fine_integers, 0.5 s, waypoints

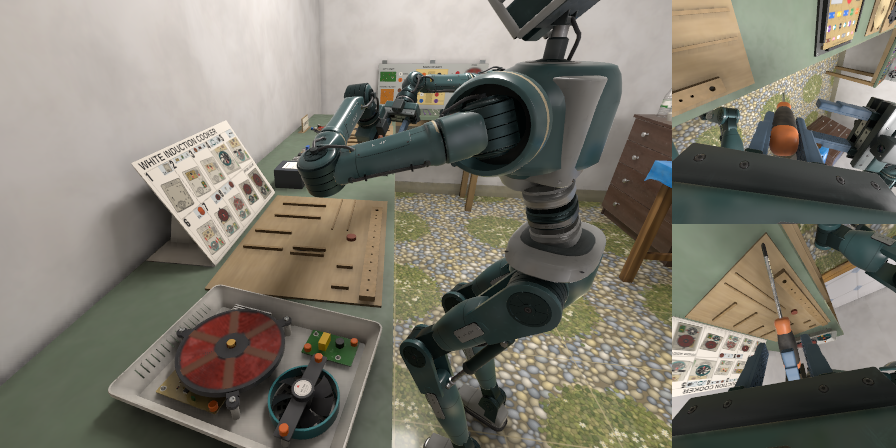R 441 -44 1010, -11 71 -70, -99 -16 -1, 46. L 432 20 998, 11 -65 -75, 12 -74 66, 29. Base. Camera -173 859 1275, 61 -64 -47, -73 -68 -1
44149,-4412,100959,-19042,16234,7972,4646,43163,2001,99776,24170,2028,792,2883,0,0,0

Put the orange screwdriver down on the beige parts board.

43516,-768,97343,-19091,16222,7911,4646,43180,2040,99791,24159,2031,793,1577,-1,2,1
